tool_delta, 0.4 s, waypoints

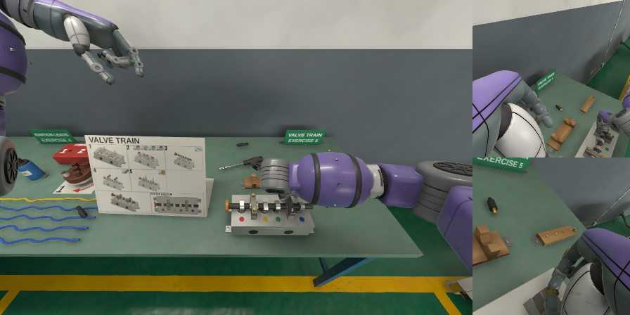R 181 468 311, 4 100 2, 86 -5 50, 0, tips 17 35 106, 19 55 108, 7 45 62, -10 43 56. L -224 87 345, 49 77 -40, -64 0 -77, 25, tips 15 -19 125, 15 -75 125, 6 -43 74, -10 -40 66. Base. Head 0 42. Camera 576, 0 67 74, 100 0 0

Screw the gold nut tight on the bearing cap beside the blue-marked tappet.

R501501499501501461503t500498500i500503500m500500500r500500500 L500500500500500500499t500500500i500500500m500500500r500500500 B500500500 E500500
